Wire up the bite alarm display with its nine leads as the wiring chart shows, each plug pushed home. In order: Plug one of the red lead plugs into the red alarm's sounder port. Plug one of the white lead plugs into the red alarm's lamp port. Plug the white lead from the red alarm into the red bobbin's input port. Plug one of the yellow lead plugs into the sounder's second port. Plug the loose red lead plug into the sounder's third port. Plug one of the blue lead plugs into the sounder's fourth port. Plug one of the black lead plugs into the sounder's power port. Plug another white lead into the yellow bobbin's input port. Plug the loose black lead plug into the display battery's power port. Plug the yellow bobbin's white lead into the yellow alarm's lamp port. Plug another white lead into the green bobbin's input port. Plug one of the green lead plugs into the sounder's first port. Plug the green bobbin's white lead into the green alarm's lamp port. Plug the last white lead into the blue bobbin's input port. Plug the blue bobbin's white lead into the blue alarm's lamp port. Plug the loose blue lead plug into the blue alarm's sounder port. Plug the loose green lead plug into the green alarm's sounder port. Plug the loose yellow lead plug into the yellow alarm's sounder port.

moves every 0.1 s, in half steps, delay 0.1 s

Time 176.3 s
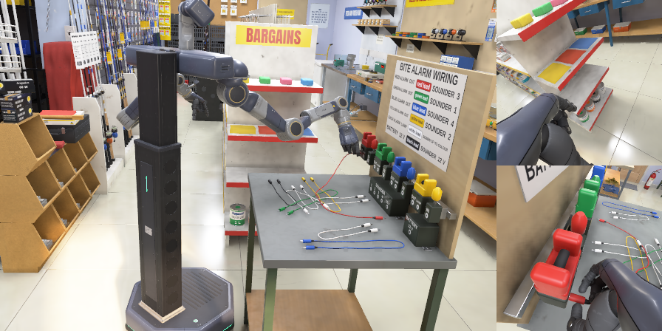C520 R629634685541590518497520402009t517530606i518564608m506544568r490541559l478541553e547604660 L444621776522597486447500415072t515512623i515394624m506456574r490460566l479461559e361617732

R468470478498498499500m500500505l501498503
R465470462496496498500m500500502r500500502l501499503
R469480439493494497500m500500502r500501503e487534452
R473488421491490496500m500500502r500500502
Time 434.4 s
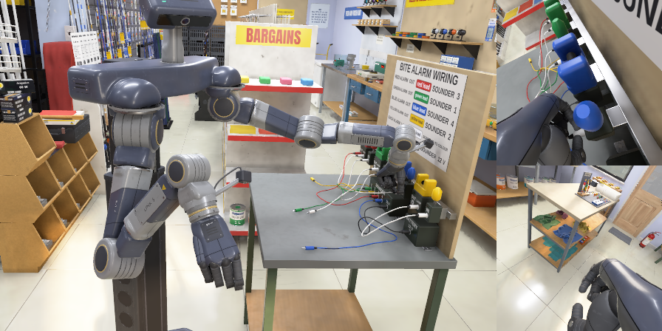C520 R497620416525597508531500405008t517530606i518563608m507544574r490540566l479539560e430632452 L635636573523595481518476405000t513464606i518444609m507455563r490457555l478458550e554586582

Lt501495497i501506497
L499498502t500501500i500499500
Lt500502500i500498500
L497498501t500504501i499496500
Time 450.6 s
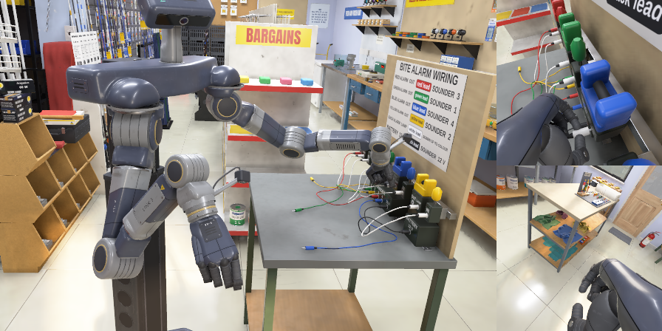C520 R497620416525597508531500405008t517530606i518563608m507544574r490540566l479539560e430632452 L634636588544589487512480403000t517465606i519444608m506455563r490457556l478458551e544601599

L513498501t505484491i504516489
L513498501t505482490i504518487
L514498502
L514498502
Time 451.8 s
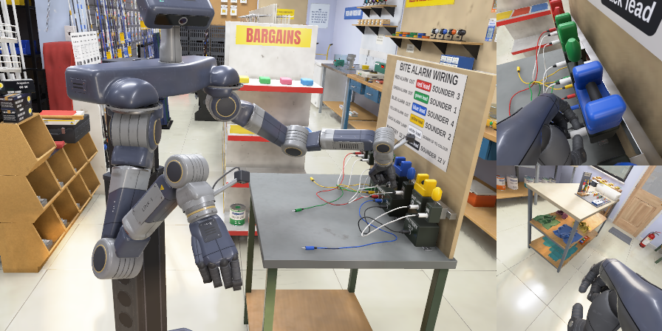C520 R496620416525597508531500405008t517530606i518563608m507544574r490540566l479539560e430632452 L636637588544589487512480403000t514464605i519444608m506455563r490457556l478458551e546599597

L505498503
L496498503
hold
L497498501
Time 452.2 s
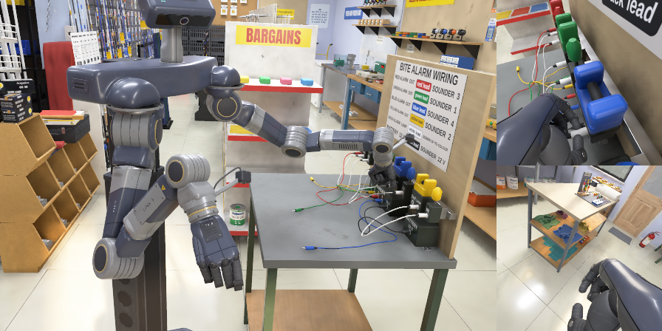C520 R497620416525597508531500405008t517530606i518563608m507544574r490540566l479539560e430632452 L636637588545589487512480403000t515464605i519444608m506455563r490457556l478458551e545600598

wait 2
Lt504486492i503514491
Lt501495498i501505498
Lt500501500i500499500
Lt500502500i500498500
Lt500503500i500497500
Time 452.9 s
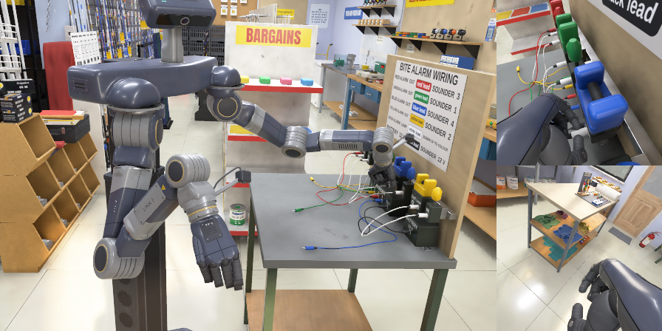C520 R497620416525597508531500405008t517530606i518563608m507544574r490540566l479539560e430632452 L636636588545589487512480403001t515465606i519443608m506455563r490457556l478458551e545600598

Lt500504500i500496500
Lt501506501i499494500m500501505r500502504l501502503
Lt502503501m500501506r500501504l500501503
Lt502500500i499498499m500500506r500502507l501502505
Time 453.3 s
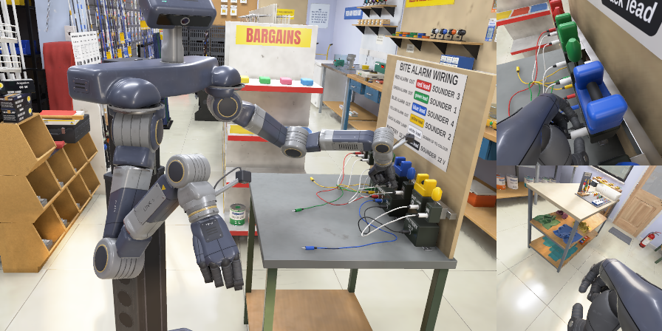C520 R497620416525597508531500405008t517530606i518563608m507544574r490540566l479539560e430632452 L636637588545589487512480403007t515469606i518438608m506455564r490458556l478458551e545600598

Lm500500506l500501503
Lt501499500m500500505r500500504l500500502
Lm500501504r500500502l500500502
L497498501m500500502r500500502
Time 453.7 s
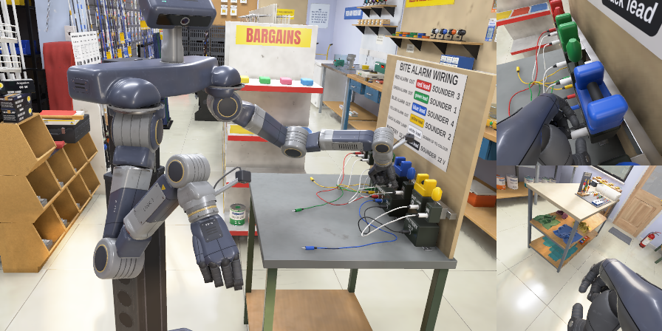C520 R497620416525597508531500405008t517530606i518563608m507544574r490540566l479539560e430632452 L636636588545589487512480403008t517470606i518436608m506456572r490459563l478460556e545600598

L496494500
L491490500r500500502l501500502
L484482501
L476474500
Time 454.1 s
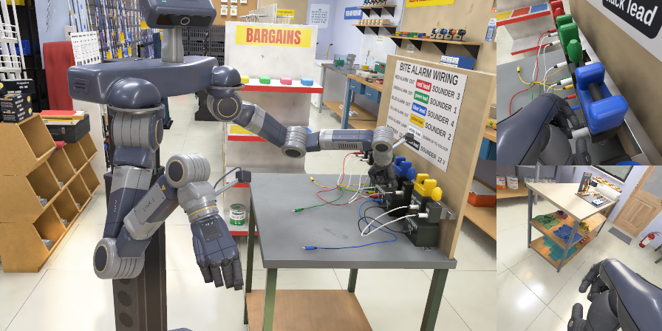C520 R497620416525597508531500405008t517530606i518563608m507544574r490540566l479539560e430632452 L635636588545589487512480403008t517470606i518436608m506457574r490459565l478460558e545600599

L467470496500506500500l500501501e490504522
L462472491500512500500
L463482489500520500500
L466494484503526499500
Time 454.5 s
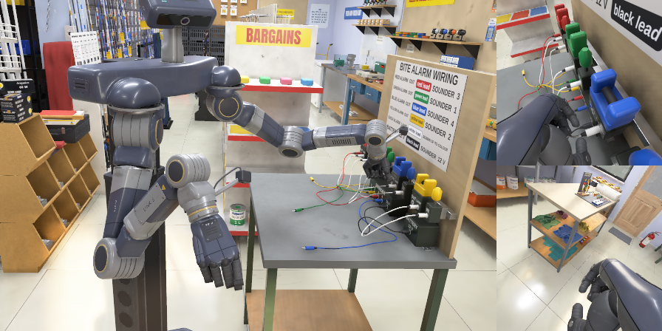C520 R497620416525597508531500405008t517530606i518563608m507544574r490540566l479539560e430632452 L629630587544588485507480402008t517470606i518436608m506456574r490459566l479461560e542602603

L471502482503530499500
L474508479503534499500
L474510479503536499500
L474510479501538498500e470518526
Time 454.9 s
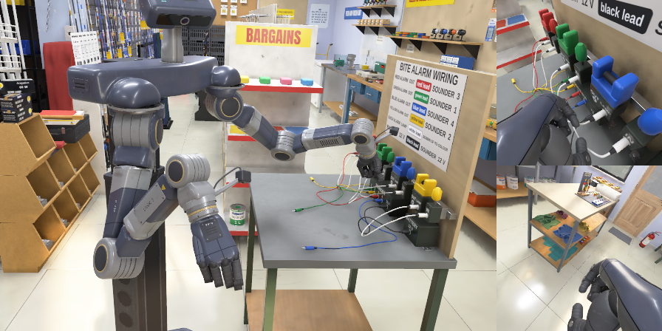C520 R497620416525597508531500405008t517530606i518563608m507544574r490540566l479539560e430632452 L622630583540589477485482403008t517470606i518436608m506456574r490459566l478461560e536607608

L476510480501536498500
L475510482501536498500
L474510479501536498500
L476508480503536499500
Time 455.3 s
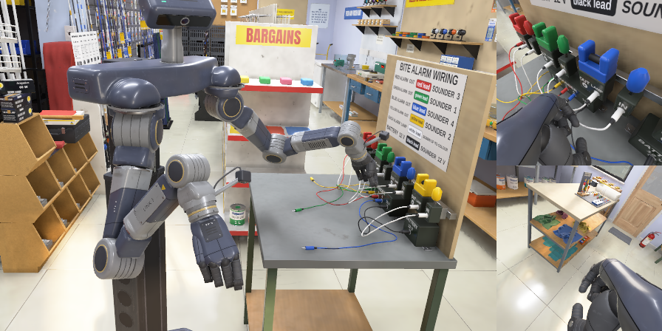C520 R497620416525597508531500405008t517530606i518563608m507544574r490540566l479539560e430632452 L617632578534588467458483411008t517470606i518436608m506456574r490459566l478461560e529612613

L474510479503536499500e472510518
L476510480501536498500e471510520
L476510480499536497500e471512515
L474510479499536497500
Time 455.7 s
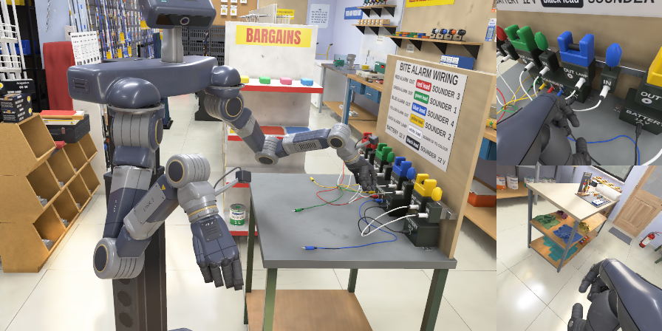C520 R497620416525597508531500405008t517530606i518563608m507544574r490540566l479539560e430632452 L612635573525589461435485426008t517470606i518436608m506456574r490459566l478461560e522615617

L474510479501536498500
L476510480501536498500
L477508478499536497500
L477508478499536497500e481502513
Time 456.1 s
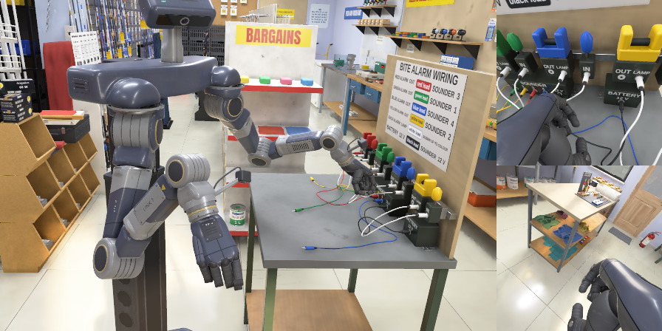C520 R497620416525597508531500405008t517530606i518563608m507544574r490540566l479539560e430632452 L606637568514588456416487447008t517470606i518436608m506456574r490459566l478461560e516617619

L474510479500536496500e482500514
L476510480500536496500
L477510478499536497500
L475510477499536497500
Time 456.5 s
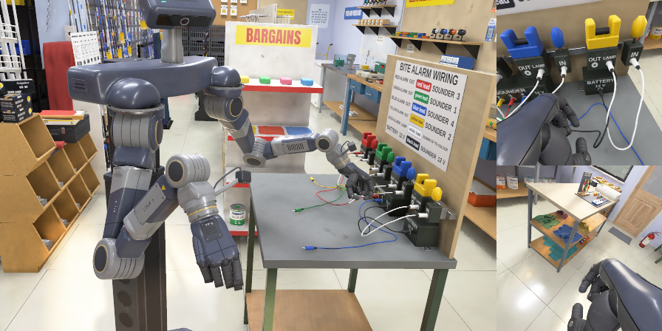C520 R497620416525597508531500405008t517530606i518563608m507544574r490540566l479539560e430632452 L601640563504588453405489472008t517470606i518436608m506456574r490459566l478461560e512618622

L475510477499536497500
L476508480498536499500
L476508480498536499500
L475510477499536497500e503490508
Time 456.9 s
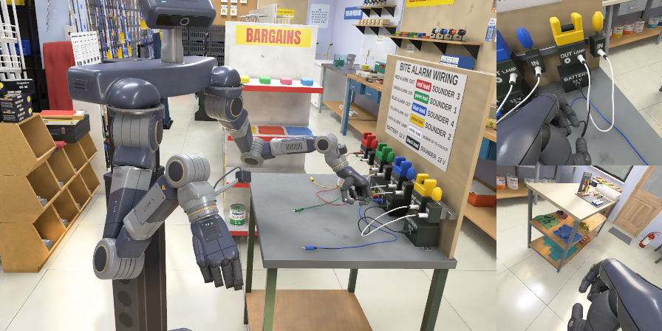C520 R497620416525597508531500405008t517530606i518563608m507544574r490540566l479539560e430632452 L595642558492588453400491500008t517470606i518436608m506456574r490459566l478461560e510618623

L475510477499536497500
L475510477499536497500
L475510477499536497500
L475510477498536499500
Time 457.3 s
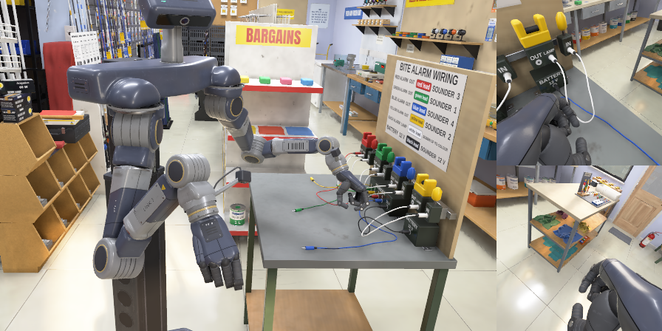C520 R497620416525597508531500405008t517530606i518563608m507544574r490540566l479539560e430632452 L590645553481588456404492527008t517470606i518436608m506456574r490459566l478461560e510616624

L475510477496536498500
L475508477496536498500
L475508477498536499500
L475510477498536499500e525490494
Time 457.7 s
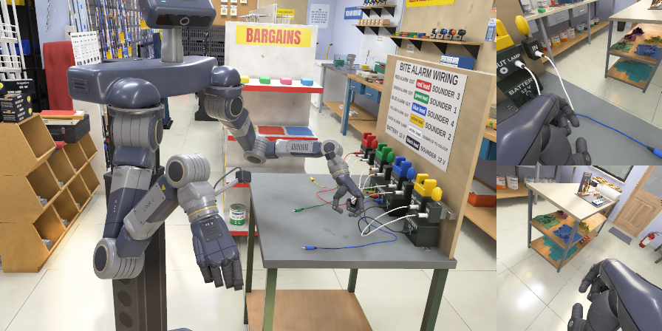C520 R497620416525597508531500405008t517530606i518563608m507544574r490540566l479539560e430632452 L584647548470587462415494553008t517470606i518436608m506456574r490459566l478461560e513616623

L476510476498536499500
L476510476496536498500
L473510477496536498500
L473510477498536499500
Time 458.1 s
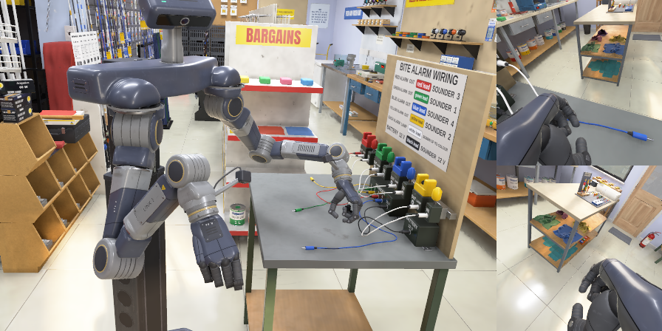C520 R497620416525597508531500405008t517530606i518563608m507544574r490540566l479539560e430632452 L579650543461587470433496575008t517470606i518436608m506456574r490459566l478461560e518615621

L473510477498536499500
L472510474498536499500
L468510470497536501500e530490479
L464512468497534501500
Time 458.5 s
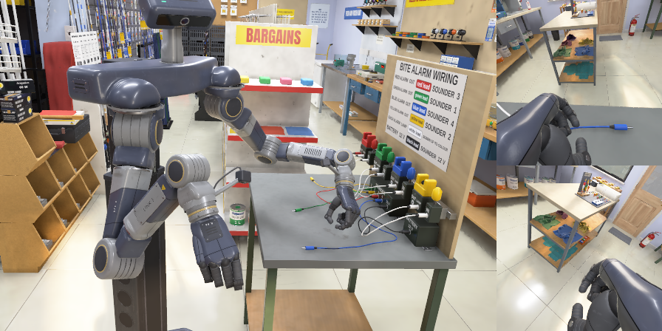C520 R497620416525597508531500405008t517530606i518563608m507544574r490540566l479539560e430632452 L573652537455587481457498590008t517470606i518436608m506456574r490459566l478461560e524614616

L462512467498532499500
L463510470498528499500
L473506478497518501500
L483504485497510501500
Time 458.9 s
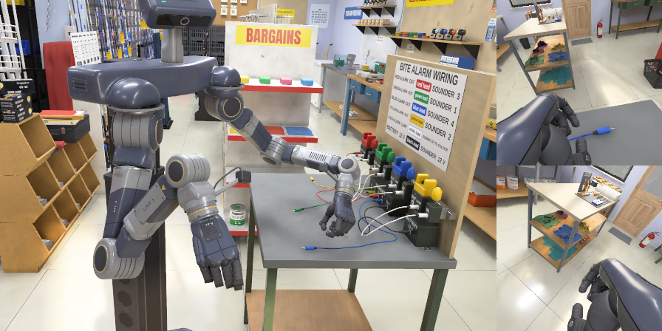C520 R497620416525597508531500405008t517530606i518563608m507544574r490540566l479539560e430632452 L565655531451587491480499598008t517470606i518436608m506456574r490459566l478461560e529613611

L490502493500506500500
hold
hold
L490508498
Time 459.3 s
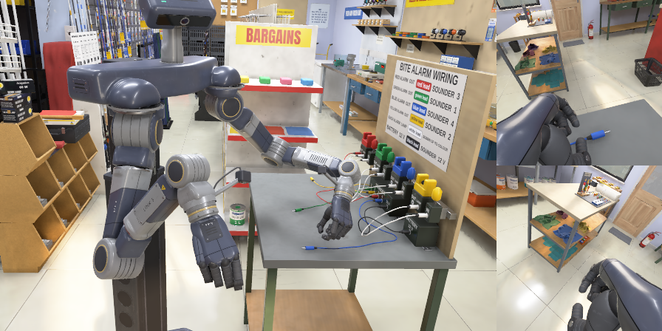C520 R497620416525597508531500405008t517530606i518563608m507544574r490540566l479539560e430632452 L563656529450587493486500599008t517470606i518436608m506456574r490459566l478461560e530613610

L479520493500502500500
L471532491500506500500
L467538491498506499500e486514496
L475536493
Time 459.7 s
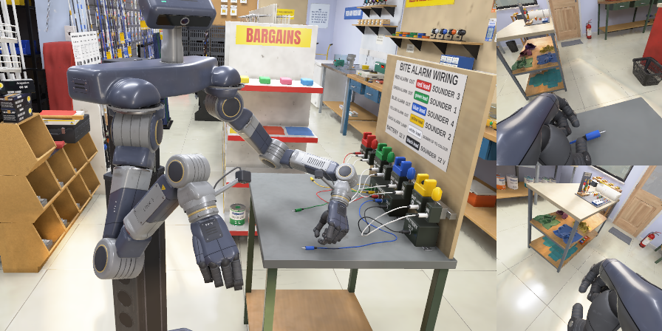C520 R497620416525597508531500405008t517530606i518563608m507544574r490540566l479539560e430632452 L559660527450587494488500599008t517470606i518436608m506456574r490459566l478461560e528615609

L488528497
L494520499
L497512501
hold
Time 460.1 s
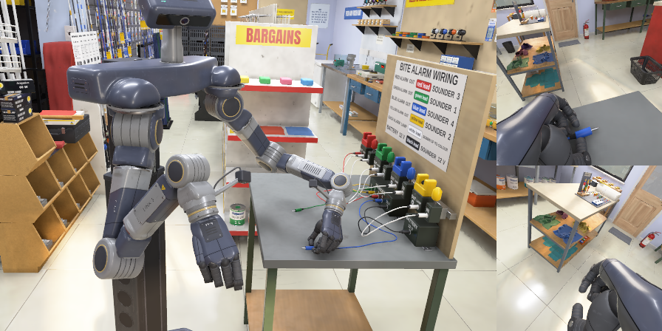C520 R497620416525597508531500405008t517530606i518563608m507544574r490540566l479539560e430632452 L556667526450587494489500599008t517470606i518436608m506456574r490459566l478461560e526618608

L497502501
Lt500496500i501504500
Lt500495500
Li501504500
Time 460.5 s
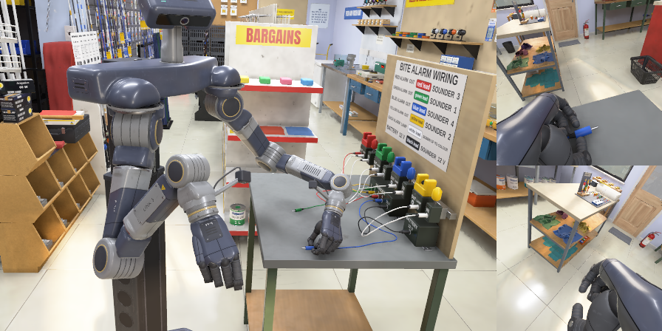C520 R497620416525597508531500405008t517530606i518563608m507544574r490540566l479539560e430632452 L556667526450587494489500599006t518468606i518438607m506456574r490459566l478461560e525618608

Li500504500
Li500504501
Lt499503500i499500500
L499502502t499499499i500503499m500500499r500500498l501499499
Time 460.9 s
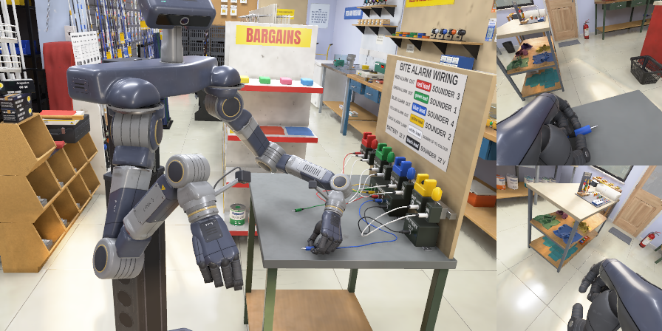C520 R497620416525597508531500405008t517530606i518563608m507544574r490540566l479539560e430632452 L556667526450587494489501599001t518466606i518442608m506456574r490459566l478461560e525618608

Lt500497498i501503498m500500497r500500497l501500497
Lt500497499
Lt500497499i500503499m500500497r500500497l501500497
L499498502i500503499m500500497r500500497l501500497
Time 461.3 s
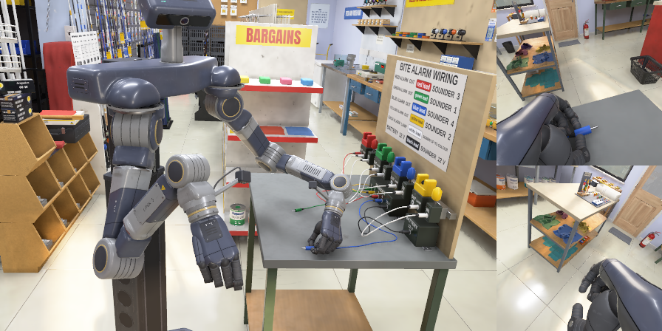C520 R497620416525597508531500405008t517530606i518563608m507544574r490540566l479539560e430632452 L556667526450587494489500599001t518465605i519443607m506456571r490460564l479461557e525618608

L499494502m500500497
L499486502m500500497r500500497l500500498
L497478501t500499500i500502500m500500497r500499498l500499499
L497472501500502500500m500500499
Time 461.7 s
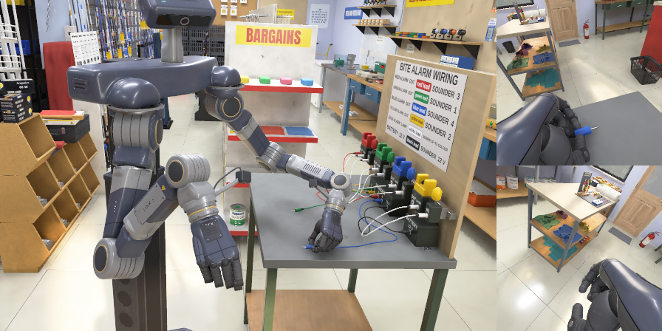C520 R497620416525597508531500405008t517530606i518563608m507544574r490540566l479539560e430632452 L556665526450587494489500599001t518465606i518443607m507456567r490460560l479461554e525618608

L497468501l500499500
L498468499t500497499i500503498m500500501r500499500
L500480500
hold
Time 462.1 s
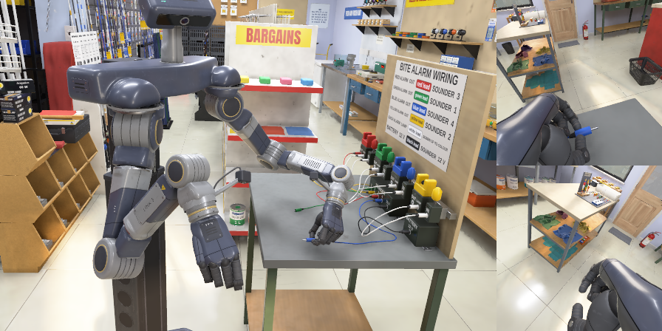C520 R497620416525597508531500405008t517530606i518563608m507544574r490540566l479539560e430632452 L556659526450587495490500599001t518466606i518443608m507456567r490459560l479460554e526616609

L497498501
hold
L499498502500498500500t501496499i501503499m500500501r499500501l500500501
L504496506500496500500t501493497i501506497r499500500
L509490513502490501500t501491495i502509495m500499499r500500499l500500499
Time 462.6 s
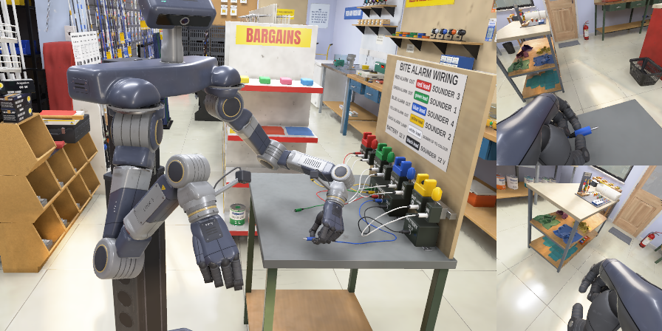C520 R497620416525597508531500405008t517530606i518563608m507544574r490540566l479539560e430632452 L556659526450587494489500599000t518465606i519443608m507456568r490458560l479460554e527616610

L518482522502482501500m500500497r500499497l500499498e494492522
L527478532503476499500m500500497
L531476537503470499500t501491496m500500497r500499498l500499498
L533474538504466502500m500499498r500499498
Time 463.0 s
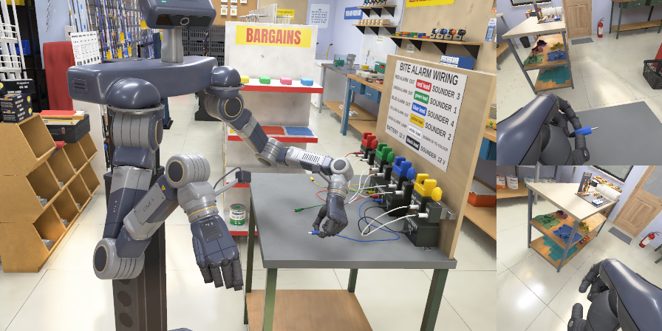C520 R497620416525597508531500405008t517530606i518563608m507544574r490540566l479539560e430632452 L560656531451587490477499597000t518464606i519443608m507456565r490458558l478459553e525615614

L530478536504464502500
L527484532504464502500
L521486530504464502500
L520488529504464502500e475500521
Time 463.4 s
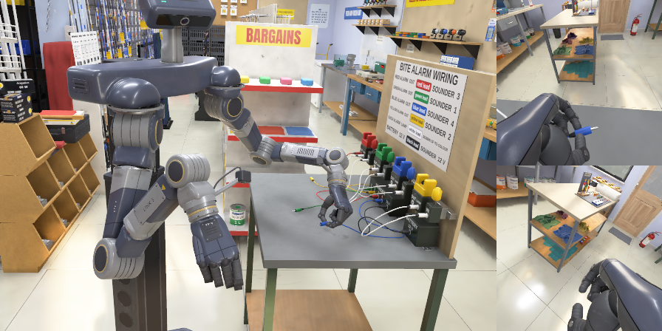C520 R497620416525597508531500405008t517530606i518563608m507544574r490540566l479539560e430632452 L568651539455586477448495586000t518464606i519443608m507455563r490457556l478458551e519616619

L520488527502464501500
L522488528504464502500
L520486529503464504500
L520486527501464503500
